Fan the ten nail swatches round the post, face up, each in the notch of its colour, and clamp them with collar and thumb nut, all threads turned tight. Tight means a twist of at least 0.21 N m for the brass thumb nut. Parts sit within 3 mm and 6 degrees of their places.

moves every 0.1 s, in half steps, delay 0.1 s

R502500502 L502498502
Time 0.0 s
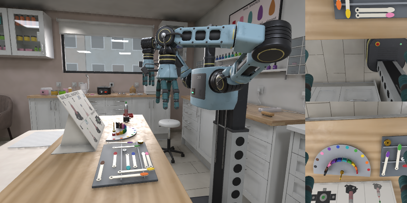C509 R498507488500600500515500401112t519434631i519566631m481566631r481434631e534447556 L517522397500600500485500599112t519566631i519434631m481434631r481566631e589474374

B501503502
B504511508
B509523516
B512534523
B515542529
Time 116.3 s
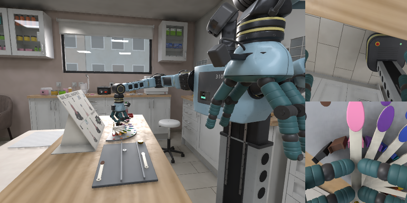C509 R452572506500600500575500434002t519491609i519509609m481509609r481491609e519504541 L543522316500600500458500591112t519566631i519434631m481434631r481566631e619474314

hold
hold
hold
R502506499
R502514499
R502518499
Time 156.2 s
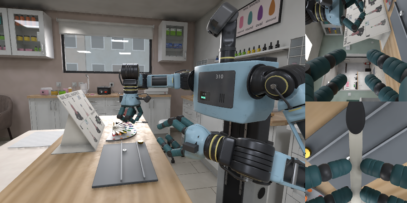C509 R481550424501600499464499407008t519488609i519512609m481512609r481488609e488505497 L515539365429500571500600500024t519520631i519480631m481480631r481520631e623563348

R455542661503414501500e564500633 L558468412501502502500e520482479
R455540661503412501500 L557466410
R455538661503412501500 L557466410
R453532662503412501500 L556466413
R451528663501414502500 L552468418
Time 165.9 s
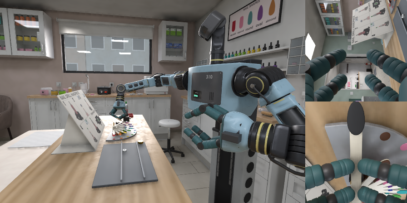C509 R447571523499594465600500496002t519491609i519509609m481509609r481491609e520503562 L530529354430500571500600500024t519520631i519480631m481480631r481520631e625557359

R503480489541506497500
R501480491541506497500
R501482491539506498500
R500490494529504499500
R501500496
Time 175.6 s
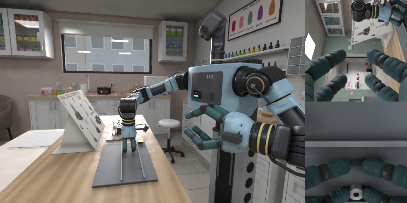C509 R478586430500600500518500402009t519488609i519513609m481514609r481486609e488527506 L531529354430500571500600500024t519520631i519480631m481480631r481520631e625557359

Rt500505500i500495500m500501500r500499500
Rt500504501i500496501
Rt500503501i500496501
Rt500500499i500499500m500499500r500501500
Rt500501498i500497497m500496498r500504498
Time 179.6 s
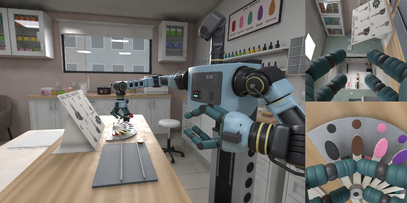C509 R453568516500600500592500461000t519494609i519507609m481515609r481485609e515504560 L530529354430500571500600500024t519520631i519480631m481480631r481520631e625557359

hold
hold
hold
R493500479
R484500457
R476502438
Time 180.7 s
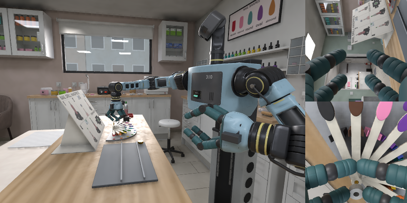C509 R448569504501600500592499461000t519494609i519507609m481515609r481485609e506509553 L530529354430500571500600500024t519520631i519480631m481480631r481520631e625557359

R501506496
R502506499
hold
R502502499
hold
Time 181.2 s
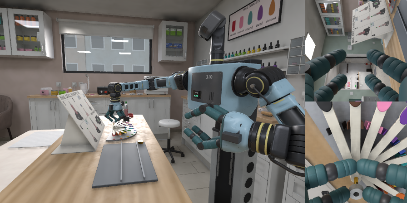C509 R447570502501600500592500461000t519494609i519507609m481515609r481485609e505510552 L530529354430500571500600500024t519520631i519480631m481480631r481520631e625557359

hold
hold
R501506502
R501512502
R501516502
R503516501
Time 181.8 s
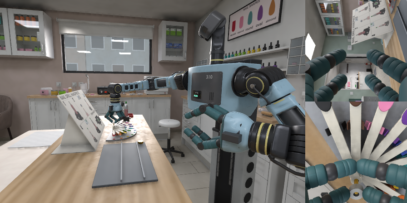C509 R447572502500600500592500461000t519494609i519507609m481515609r481485609e505510552 L530529354430500571500600500024t519520631i519480631m481480631r481520631e625557359

hold
hold
hold
hold
R502504499
R502510499
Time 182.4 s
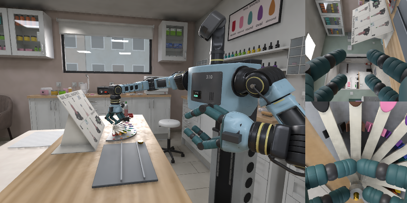C509 R447573502500600500592500461000t519494609i519507609m481515609r481485609e505510552 L530529354430500571500600500024t519520631i519480631m481480631r481520631e625557359

Rt500497500i500502500m500500499r500500499
Rt500490501i500509501m500504500r500496500
Rt500486500i500513500m500506500r500494500
Rt500488500i500511500r500494500
Ri500507500
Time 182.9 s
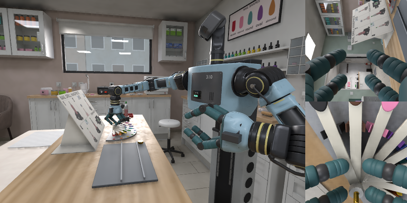C509 R447575502500600500592500461017t519483609i519516609m481519609r481481609e505511551 L530529354430500571500600500024t519520631i519480631m481480631r481520631e625557359

hold
hold
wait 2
R502474499r500501500
R505450496501502502500t500496501i500505501m500505501r500496501e501482504
R527436479501510502500
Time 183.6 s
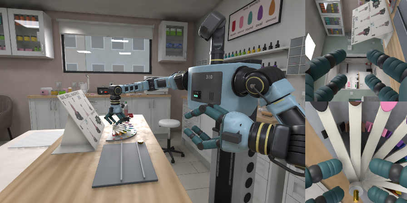C509 R447573502500600500592500461026t519479609i519521609m481521609r481479609e505511551 L530529354430500571500600500024t519520631i519480631m481480631r481520631e625557359

R553440456500520500500
R582458430500532500500
R602478413499542498500
R615494400499544498500
R620506396499544498500
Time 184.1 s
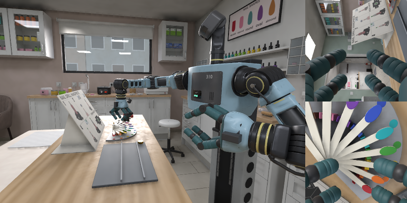C509 R460564491499600500583501445034t519475610i519526610m481525610r481475610e506508552 L530529354430500571500600500024t519520631i519480631m481480631r481520631e625556359

R620520396499546498500
R619534399499548498500
R618546402497548499500e461536450
R612550405497546499500e458540440
R601548415497540499500
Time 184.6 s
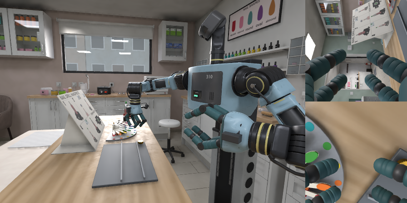C509 R483570471499600501562501421035t519475610i519526610m481525610r481475610e501513546 L530529354430500571500600500024t519520631i519480631m481480631r481520631e625556359

R588542428497534499500
R568534445497526499500
R552524458497518499500
R532514475497512499500
hold
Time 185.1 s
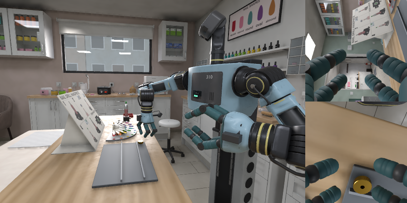C509 R498577458500600501544501410035t519475610i519526610m481525610r481475610e494520535 L530529354430500571500600500024t519520631i519480631m481480631r481520631e625557359

hold
R503500501500500500500
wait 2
R488508495
R477516488
R473522488
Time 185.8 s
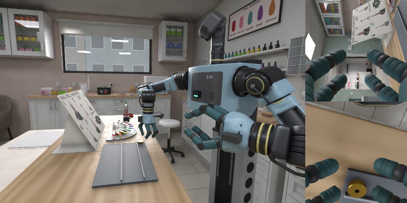C509 R499578457500600500543500410035t519475610i519526610m481525610r481475610e494522533 L531529354430500571500600500024t519520631i519480631m481480631r481520631e625557359

R477524488
R487524494
R493524498
R498522501
R500520500
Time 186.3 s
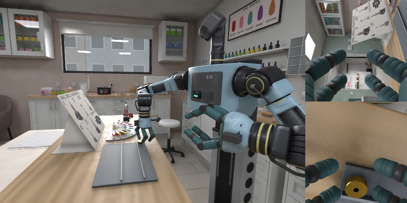C509 R494583455500600501543500410035t519475610i519526610m481525610r481475610e493524531 L531529354430500571500600500024t519520631i519480631m481480631r481520631e625557359

hold
hold
hold
Rt500504499i500496499m500496499r500504499
hold
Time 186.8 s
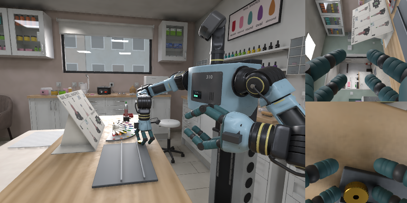C509 R494585455500600500543500410034t519475610i519526610m481525610r481475610e494524531 L531529354430500571500600500024t519520631i519480631m481480631r481520631e625557359

Rt500504499r500504499
R501500502t500505500i500495500m500495500r500505500
Rt500505500i500495500m500495500r500505500
Rt500505500i500495500m500495500r500505500
Rt500505500i500495500m500500499r500499500
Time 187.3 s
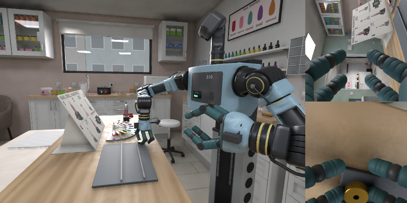C509 R494585455500600500543500410020t519483609i519519609m481520610r481480610e494524531 L531529354430500571500600500024t519520631i519480631m481480631r481520631e625557359

Rt500505500i500495500m500501499
Rt500505500i500495500
Rt500505500i500495500
Rt500505500i500495500
Rt500505500i500495500
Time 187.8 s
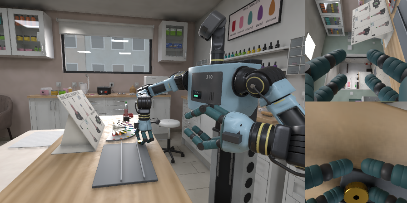C509 R494585455500600500543500410006t519490609i519512609m481521609r481479610e494524531 L531529354430500571500600500024t519520631i519480631m481480631r481520631e625557359

Rt500505500i500495500
Ri500495500
Rt500500499i500499499m500498499r500502499
Rt500500498i500499497m500497498r500504498
Ri500499497
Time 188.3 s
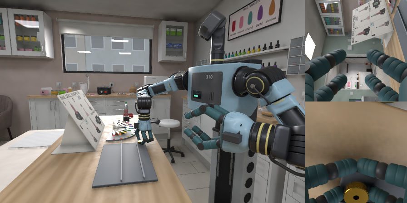C509 R494585455500600500543500410000t519494609i519508609m481520609r481480609e494524531 L531529354430500571500600500024t519520631i519480631m481480631r481520631e625557359

Rt500502499i500498498m500497499
Rm500497499r500503499
hold
hold
hold
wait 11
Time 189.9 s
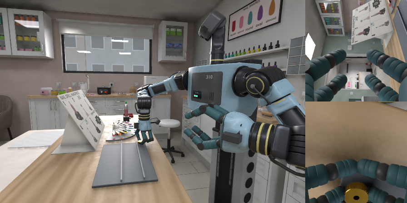C509 R494586455500600500543500410000t519494608i519508608m481520609r481481609e494524531 L531529354430500571500600500024t519520631i519480631m481480631r481520631e625557359

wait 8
Ri500498499
hold
hold
Rt500501500
hold
hold
Rt500500499
hold
hold
hold
Rt500502500i500498499
hold
R503496501
R503492501t500501499
hold
R501494502t500500499
hold
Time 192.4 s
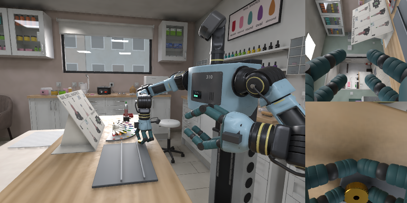C509 R494585455500600500543500410000t519495609i519508609m481520609r481481609e493524531 L531529354430500571500600500024t519520631i519480631m481480631r481520631e625557359

hold
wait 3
R501478502t500502500
R499458504500498500500
R486442521500488500500
R467438542500476500500t500501499
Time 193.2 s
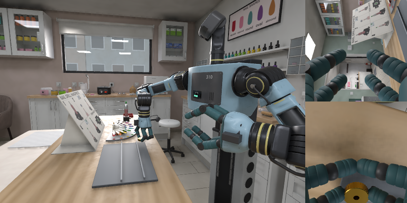C509 R494581455500600500543500410000t519495609i519507609m481520609r481481609e493523531 L530529354430500571500600500024t519520631i519480631m481480631r481520631e625557359

R442436573500458500500
R420438599500444500500t500500499
R405444616500434500500
R399454625500430500500i500499499
R396464628500424500500
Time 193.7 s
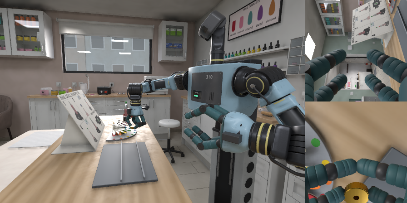C509 R480569471500600500570500429000t519494609i519507609m481520609r481481609e499514544 L531529354430500571500600500024t519520631i519480631m481480631r481520631e625557359

R393474631501420502500
R391484633503418501500
R391492633503420501500t500502500i500498499
R393496633503420501500
R395500630501422502500
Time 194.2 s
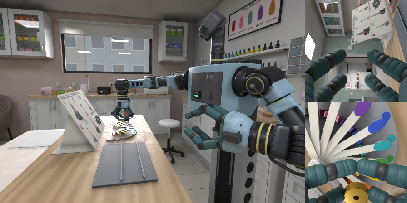C509 R458565497501600499597499476000t519494609i519508609m481520609r481481609e508508554 L530529354430500571500600500024t519520631i519480631m481480631r481520631e625557359

R406502618501430502500t500501499
R417506602501440504500
R438510570501448504500
R460514540503454503500e486500490
R478516516503468503500
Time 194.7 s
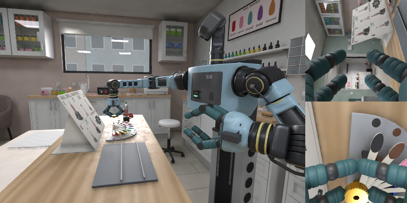C509 R440566518501600499597499523000t519495609i519508609m481520609r481481609e508508554 L530529354430500571500600500024t519520631i519480631m481480631r481520631e625557359

R491514505
R498510501
hold
hold
Rt500500499
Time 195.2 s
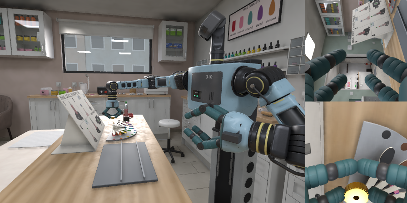C509 R439568519500600500595500530000t519495609i519508609m481520609r481481609e507508553 L530529354430500571500600500024t519520631i519480631m481480631r481520631e625557359

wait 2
R510500474
R517500448
R525500427
R527500420t500502500
R524500431
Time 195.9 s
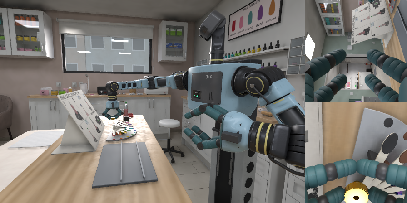C509 R441569511500600501595500530000t519494608i519507609m481520609r481481609e505508552 L530529354430500571500600500024t519520631i519480631m481480631r481520631e625557359

R519500448
R514502470
R508504485t500501499
R504506494
R501508497
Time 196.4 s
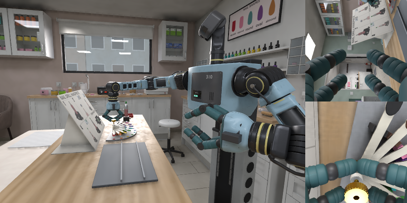C509 R444569503500600501595500530000t519495609i519507609m481520609r481481609e504509550 L530529354430500571500600500024t519520631i519480631m481480631r481520631e625557359

hold
Ri500499499
Rt500500499
R503498501
hold
